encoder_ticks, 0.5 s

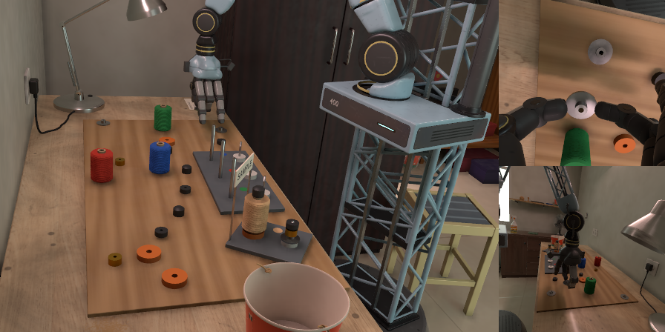R joints 64 33 15 122 -17 28 -118, 401 -424 80, 1 1 -100, 14 99 1, 33, tips 0 -30 158, 30 104 172, 0 26 160, -30 103 172. Torso joints 527. Camera 1172 1009 623, -52 -75 -41, -85 52 11
2778,2418,2222,3433,1857,2364,706,33,0,-30,158,30,104,172,0,26,160,-30,103,172,527

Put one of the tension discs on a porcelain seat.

2741,2327,2296,3558,1830,2344,659,19,0,-28,157,30,102,172,0,22,158,-30,99,174,527
